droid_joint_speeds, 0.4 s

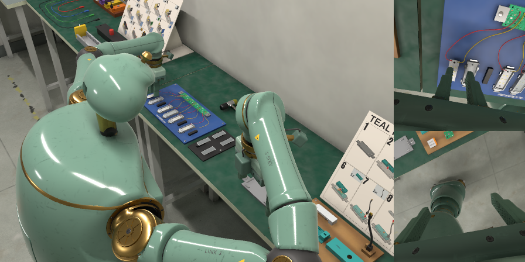R joints 130 54 -78 124 -108 139 -156, 346 -223 329, 0 0 -100, 0 -100 0, 110. L joints 84 81 -86 62 124 -101 21, 398 661 39, -10 -3 -99, 15 -99 1, 24. Torso joints 265. Base. Camera -13 -796 1041, 29 72 -63, 91 -40 -4

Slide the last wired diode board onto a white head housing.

[0.00, 0.00, 0.00, 0.00, 0.00, 0.00, 0.00, 0.00, -0.03, -0.06, 0.00, -0.16, 0.01, 0.01, -0.11, 0.78, 0.000, 0.000, 0.000, 0.000]
